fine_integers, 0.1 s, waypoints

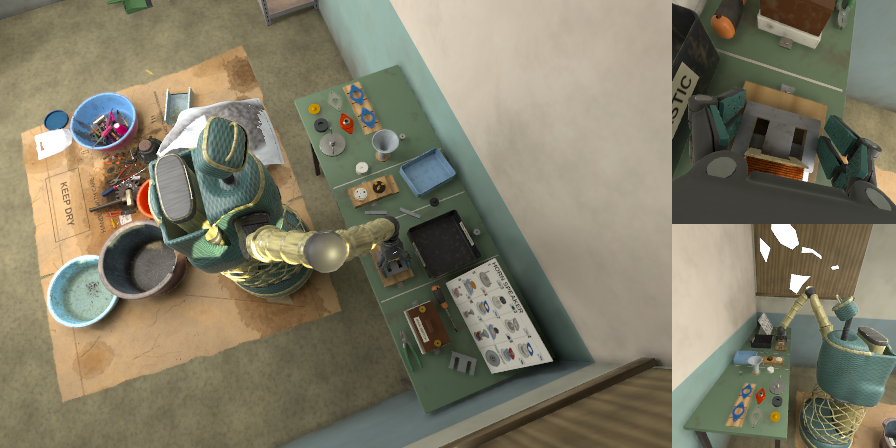R 565 -474 56, 1 -58 -81, -100 -4 1, 97. Base. Camera 267 -707 1648, 7 30 -95, 95 -32 -3
56457,-47368,5597,19083,-18248,6003,9730,0,0,0

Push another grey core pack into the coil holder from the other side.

56351,-45963,5673,19197,-18188,6007,8298,7,0,5
